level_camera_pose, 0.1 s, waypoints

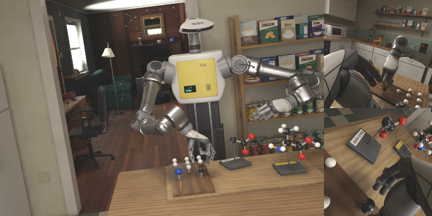R 105 553 1541, -8 99 -15, 98 10 18, 47, tips 13 19 135, 26 82 136, 7 82 135, -11 44 71. L 393 412 1628, -73 60 32, 59 31 75, 47, tips 13 -19 134, 25 -82 135, 7 -83 135, -11 -44 71. Base. Camera 648, -2 19 98, 99 12 0
R526638635492599485598510518047t500500500i500500500m500500500r500500500 L598603657427560532559531575047t500500500i500500500m500500500r500500500 B500500500

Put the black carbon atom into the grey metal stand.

R526639635492598484598511518042t501505500i500496500m500496500 L598603657427560532559531575048t500501499r500500499
